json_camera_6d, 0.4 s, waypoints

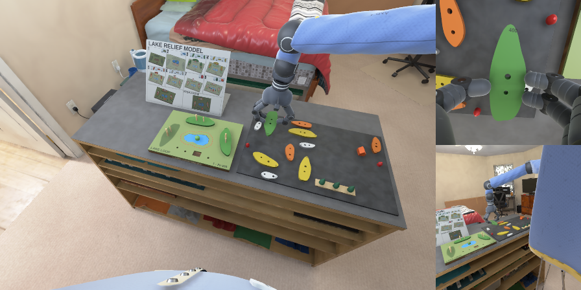R 228 -103 891, 0 62 78, -96 -22 18, 44, tips 0 -36 159, 15 31 160, -15 31 160. Base. Camera 718, 0 -62 -78
{"arm": {"position": [0.228, -0.103, 0.891], "rotation": [-0.287, 0.752, -0.593, -0.958, -0.223, 0.180], "gripper": 0.044, "thumb": [0.000, -0.036, 0.159], "index": [0.015, 0.031, 0.160], "middle": [-0.015, 0.031, 0.160]}, "base": [0.000, 0.000, 0.000]}

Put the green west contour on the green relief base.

{"arm": {"position": [0.081, -0.113, 0.873], "rotation": [-0.318, 0.741, -0.592, -0.948, -0.246, 0.202], "gripper": 0.029, "thumb": [0.000, -0.031, 0.157], "index": [0.015, 0.026, 0.159], "middle": [-0.015, 0.027, 0.159]}, "base": [0.000, 0.000, -0.001]}
